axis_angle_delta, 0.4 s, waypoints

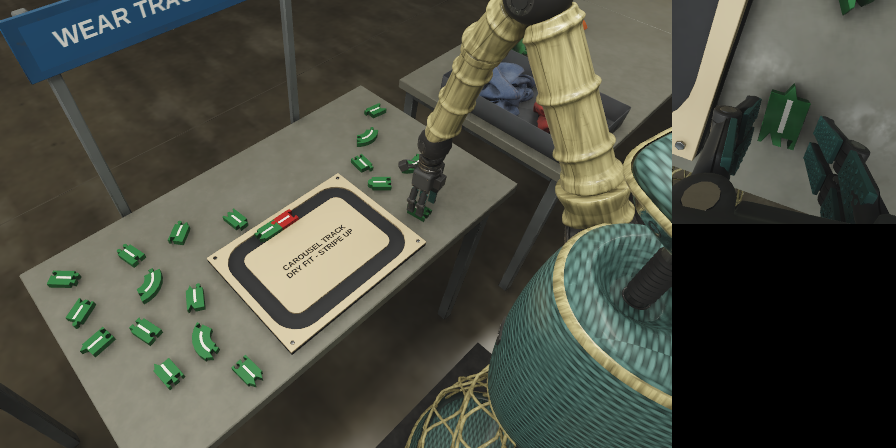R 479 -399 50, 0 0 -100, -25 -97 0, 57. Base. Camera 330 549 1090, 26 -57 -78, -91 -41 0

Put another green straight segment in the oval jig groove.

position: 0.1 0.2 -2.4
base: 0.0 0.0 0.0
